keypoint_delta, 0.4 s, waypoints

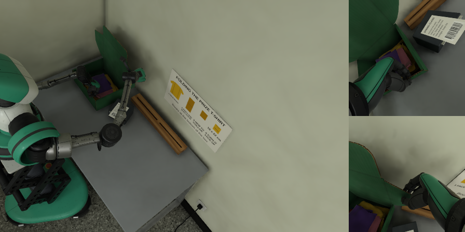R 7 1265 1087, -29 87 40, 80 0 60, 14, tips 15 32 124, 21 60 126, 4 61 126, -12 59 122, -27 62 109. L -234 1439 1036, -24 95 -20, -72 -31 -62, 0, tips 16 -40 123, 21 -53 125, 4 -55 125, -13 -55 122, -27 -53 109. Base. Camera 1534, 16 82 54, 98 -19 0

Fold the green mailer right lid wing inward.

R500500500511499508490499492t500504500i500496500m500496500r500499500l500498500 L500500500500501499500501499t502483493i499510496m500503499r500501500l500500500 B500500500
